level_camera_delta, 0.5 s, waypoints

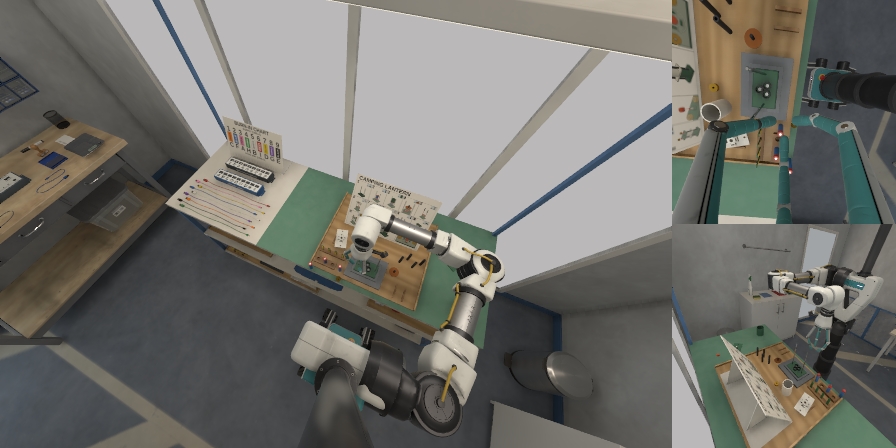R 92 920 307, 0 100 -1, -74 0 -67, 28, tips 0 -20 200, 18 11 200, -18 11 200. Base. Camera 1135, 0 88 48, 100 0 0

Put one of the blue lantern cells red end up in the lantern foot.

R425585528501478500500t500500500i500500500m500500500 B500500500
